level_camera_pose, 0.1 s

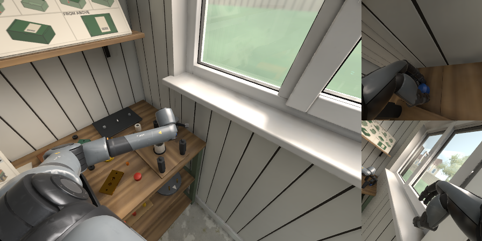R 538 171 -33, -10 82 56, -13 -57 81, 44, tips 16 16 123, 26 76 124, 6 77 125, -13 40 66. L -34 596 568, 1 100 0, -11 0 -99, 25, tips 17 -23 124, 25 -63 125, 6 -65 125, -13 -40 66. Base. Head 30 42. Camera 616, 0 67 74, 100 0 0
R634543242490582556487443581044t500500500i500500500m500500500r500500500 L492649392501600500489500401025t500500500i500500500m500500500r500500500 B500500500 E500500

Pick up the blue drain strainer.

Rt500499500i500501500m500501499r500501499 L492649392501600500489500401007t502475492i499509496m500511496r500500498
